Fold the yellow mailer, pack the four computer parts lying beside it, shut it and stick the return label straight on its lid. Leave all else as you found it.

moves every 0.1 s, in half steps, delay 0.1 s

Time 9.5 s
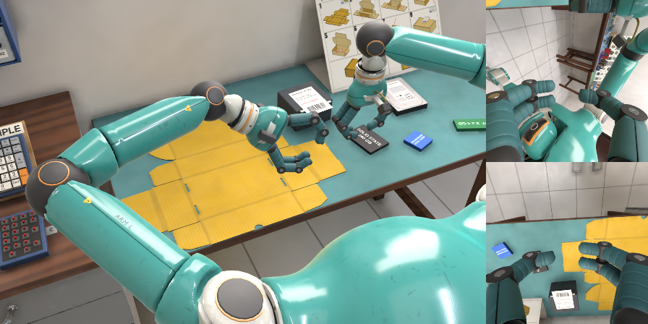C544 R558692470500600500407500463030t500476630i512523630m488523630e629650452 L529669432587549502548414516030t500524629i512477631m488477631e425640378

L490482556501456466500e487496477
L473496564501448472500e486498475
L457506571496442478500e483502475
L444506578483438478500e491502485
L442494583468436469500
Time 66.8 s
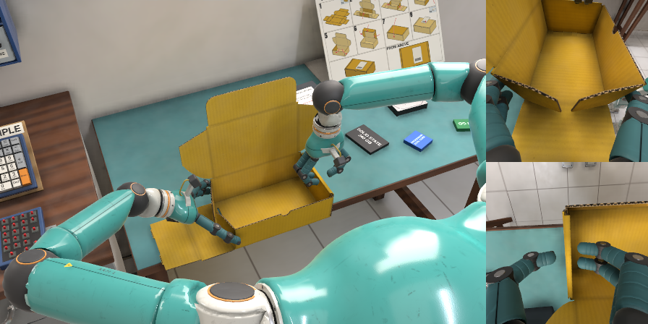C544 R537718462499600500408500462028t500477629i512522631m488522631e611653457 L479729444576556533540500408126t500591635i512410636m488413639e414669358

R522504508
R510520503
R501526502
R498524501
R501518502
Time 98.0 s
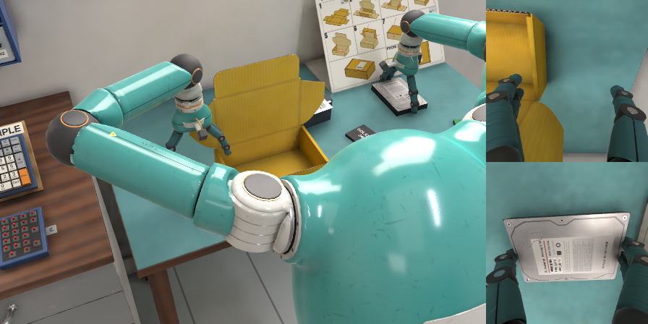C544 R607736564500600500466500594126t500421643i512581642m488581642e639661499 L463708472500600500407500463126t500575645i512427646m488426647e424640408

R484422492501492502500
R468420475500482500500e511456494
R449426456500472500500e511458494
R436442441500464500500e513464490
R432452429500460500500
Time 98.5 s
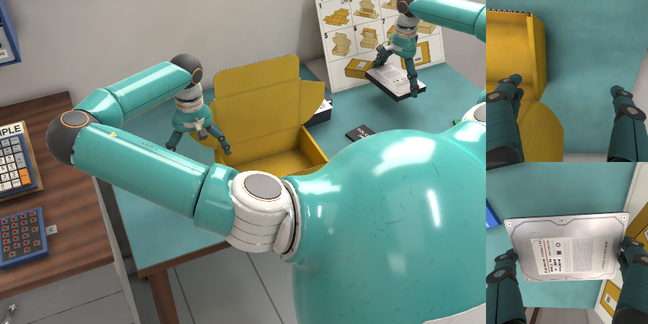C544 R599717558500600500451500587126t500420643i512581643m488581642e642652498 L463708472500600500407500464126t500575645i512427646m488426647e424640408

R433456420498458501500
R438464417498458501500
R437464415498458501500
R438466414500460500500
R445470419500462500500
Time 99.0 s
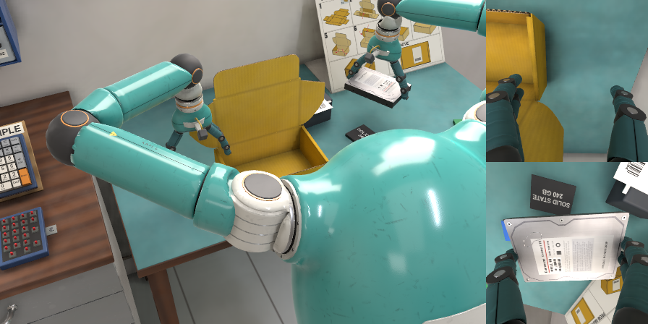C544 R581707536500600500421500561126t500420643i512581643m488581642e645646496 L463708472500600500407500463126t500575645i512427646m488426647e424640408

R468482449497476500500
R489492483
R497498500498500501500
hold
R500498500t500523507i500484506 B499501500
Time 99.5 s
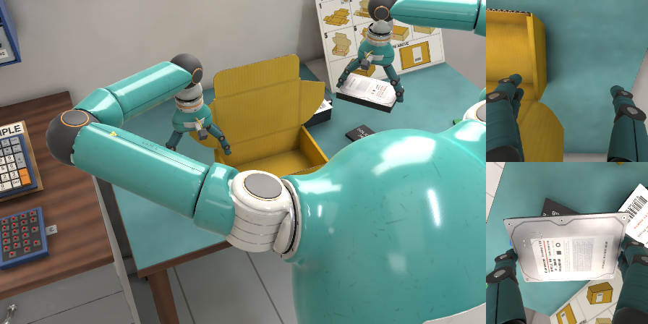C544 R575704527500600500413500549126t500420643i512581643m488581642e643645496 L464708472500600500407500464126t500575645i512427646m488426647e424640408

B491504500
B478510500
B465516500
B456521499
B454521499
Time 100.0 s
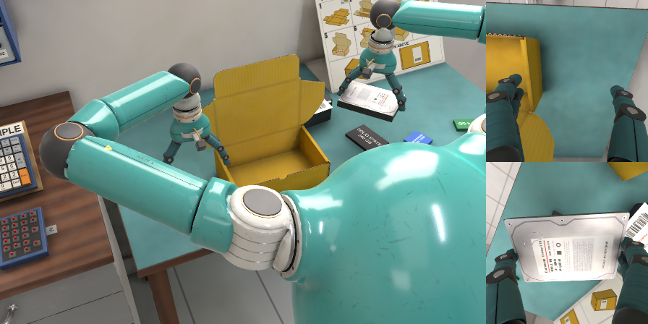C544 R574704515500600499413500549126t500421643i512581642m488581642e643645487 L463708460500600500407500464126t500575645i512427646m488426647e424640399

B458519500
B469514500
B484507500
hold
hold
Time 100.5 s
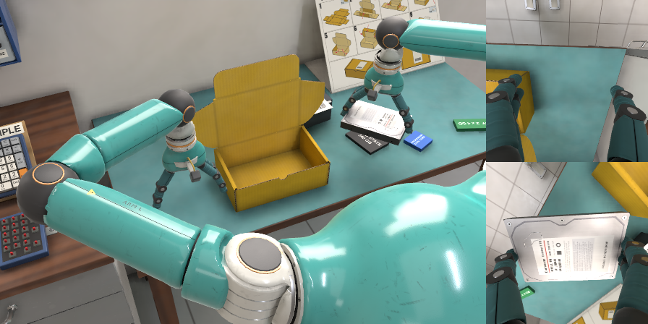C544 R574703495500600500413500550126t500421643i512581642m488581642e642645466 L462708440500600501407500464126t500575645i512427646m488426647e423640378

hold
hold
hold
hold
hold
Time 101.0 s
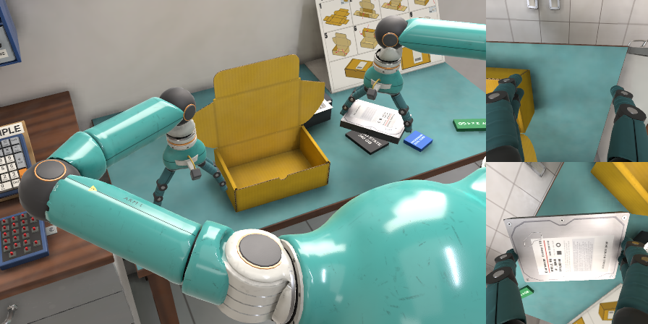C544 R574704497500600500413500550126t500421643i512581642m488581642e642645467 L462708442500600500407500464126t500575645i512427646m488426647e423640379

R460494478500482500500 L499472521492478476500t500495500i500505500m500505500
R420492456500466500500 L497446542483456452500t500488500i500512500m500512500
R400492456500460500500 L495438552482448443500t500488500i500512500m500511500
R399498467500460500500 L495440552483448442500t500490500i500511500m500510500
R396502474500460500500e407504524 L498440552483448442500t500493500i500511500m500510500
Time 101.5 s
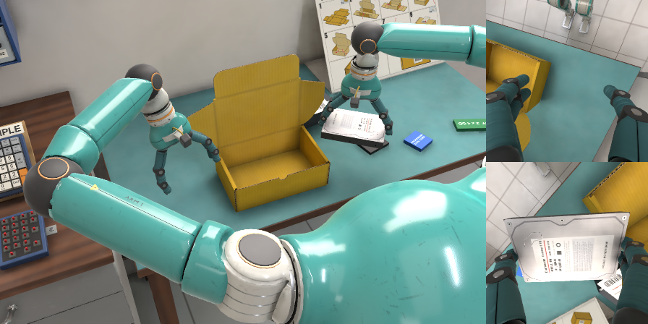C544 R557703490500600500404500527126t500421643i512581642m488581642e632646471 L462697451534594494427523436108t500563646i512439647m488438647e424641381

R396506477500460500500e402504518 L498442552482448443500t500495500i500512500m500511500
R394508478501460502500e400510512 L495446552482448443500t500495500i500511500m500510500
R394512481501460502500e398516506 L494446555483448442500t500494500i500511500m500510500
R394518481501460502500e398516498 L494452558482448443500t500492500i500512500m500511500e499544511
R398520483501460502500e400514492 L495452559483448445500t500492500i500512500m500511500e498562507
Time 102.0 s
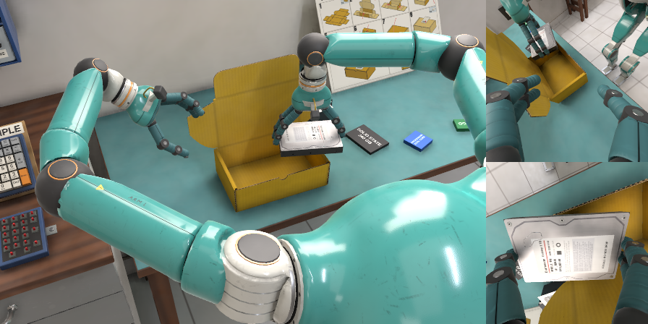C544 R528707484500600500401500489126t500421643i512581642m488581642e605649475 L462681465578562508483534407083t500554646i512455647m488453647e425647386

R412526487501466502500e413516486 L497458561482448443500t500491500i500512500m500511500e497572500
R428538492501474502500e431522485 L496464564483448442500t500491500i500512500m500512500e498576497
R456558499500484500500e454534490 L499472567482448443500t500491500i500512500m500512500e499582493
R479572506500492500500e478540494 L499474564482452448500t500491500i500512500m500513500e504578489
R493576511e489542496 L499484538491470466500t500489500i500506500m500512500e504550492
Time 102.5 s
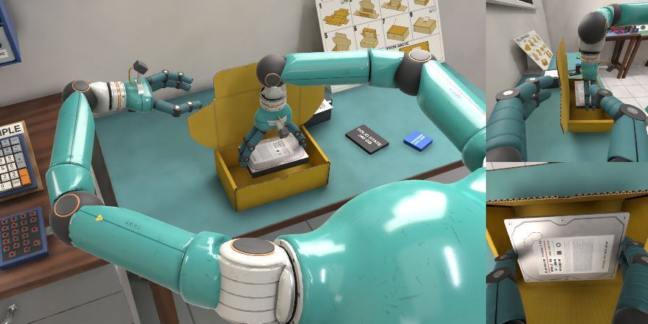C544 R509719482501600500406501465126t500421643i512581642m488581642e583656472 L462670484588521542541509409052t500541646i512473647m488470647e425666386

R497572510e494538495 L500494513t500488499i500505499m500506499
R498562504e495532496 Lt500487499m500504499
R498548501t500517506i500488505m500486506e498524497 Lt500498499m500503499
R500526500t500506502i500496502m500495502 Lt500493498i500507498m500508498
Rt500499500i500501500m500501500 Lt500496500i500500501m500501500
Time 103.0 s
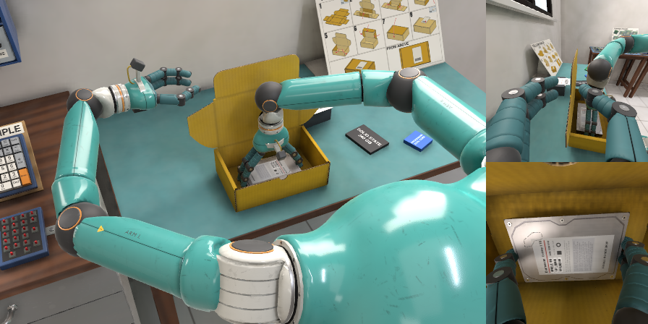C544 R508735484500600500406500465126t500420643i512581642m488582642e581666471 L461668487586513550550503413030t500527645i512480646m488480646e425672386

Rt500498499i500502499m500502499 Lt500496501i500499501
Rt500497498i500503498m500503498 Lt500497501m500497501
Rt500497497i500503497m500503497 Lt500495499i500504499m500503499
Rt500493495i500506495m500506495 Lt500499500i500499500m500499500
Ri500504497m500504497 Li500499500
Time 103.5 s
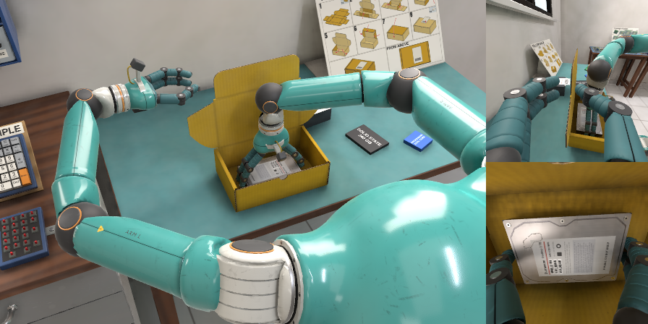C544 R508736484500600500406500465126t500416640i512585640m488586640e581666471 L461668487586513550550503413021t500520645i512482646m488482646e425672385

hold
hold
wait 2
R500472500
R500440497
R502418493
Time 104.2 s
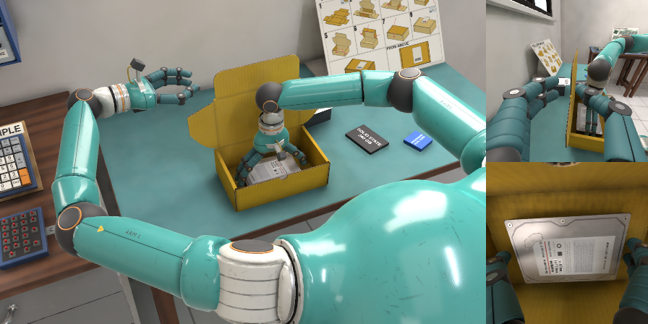C544 R508734484500600500406500465126t500411636i512589637m488589637e581665471 L461668487586513550550503413024t500521645i512480646m488480646e425672385

R507412489500502500500t500503502i500495503m500495503
R517416492500506500500t500510507i500487508m500488508
R532426495500512500500t500510507m500488508e535454509
R561454503499526498500t500510507i500489507m500489507e561466513
R589478514499540498500t500510504i500489504m500489504e588482515
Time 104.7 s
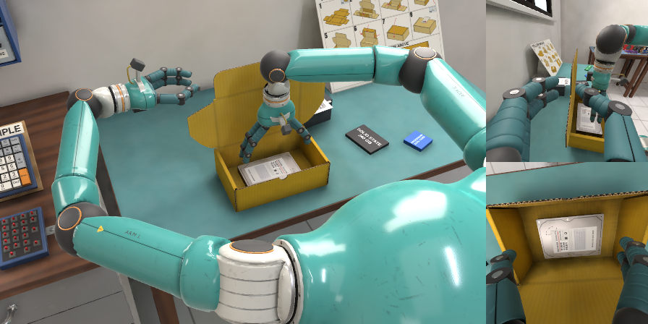C544 R512712482500600500405500469126t500418642i512580643m488580643e587653473 L461668487586513550550503413024t500521645i512480646m488480646e425672385

R605494518497546500500t500509502i500496502m500494502e605494512
R606494519500548500500t500502500i500495500m500495500e605492505
R606502519499548498500t500498500e602492497
R606504522499548498500t500499500
R604508523499546498500t500503501i500499501m500499501
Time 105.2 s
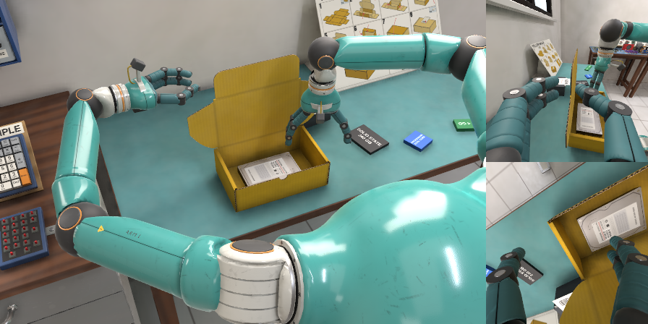C544 R539709486500600500401500511126t500426645i512569647m488569647e613650475 L461668487586513550550503413024t500521645i512480646m488480646e425672385

R602514527499548498500t500508502i500496502m500496502 L500500500
R597520536499548498500t500501500i500499500m500499500
R591526549500548500500t500503501i500496501m500496501
R576528565500548500500t500507502i500494501m500494501
R558530579499546498500t500499499i500503499m500502499e518508494
